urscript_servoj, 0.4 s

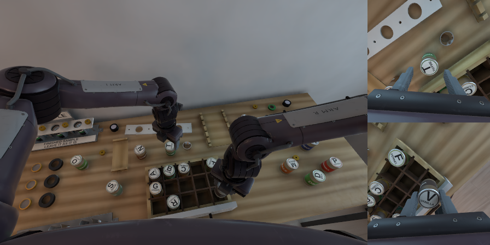R joints 90 40 -116 133 -70 -18 35, 283 -135 158, 0 0 -100, -57 -82 0, 44. L joints 83 17 -111 82 -67 -4 121, 476 60 104, -1 0 -100, -57 -82 0, 66. Torso joints 868. Base. Head 0 55. Camera 129 -1 748, 57 0 -82, 0 -100 0
servoj([1.5643, 0.6931, -2.0312, 2.3200, -1.2209, -0.3219, 0.6061]) # right
rq_move(152) # right
servoj([1.4428, 0.2970, -1.9305, 1.4364, -1.1654, -0.0704, 2.1129]) # left
rq_move(103) # left
set_torso([0.868])
set_base([0.000, 0.000, 0.0000])
set_head([-0.0026, 0.9579])

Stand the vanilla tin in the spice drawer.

servoj([1.5009, 0.6843, -2.0667, 2.2599, -1.1683, -0.3845, 0.5450]) # right
rq_move(175) # right
servoj([1.4051, 0.2743, -1.9447, 1.3846, -1.1341, -0.0836, 2.0880]) # left
set_base([0.000, 0.000, 0.0004])
set_head([-0.0040, 0.9559])
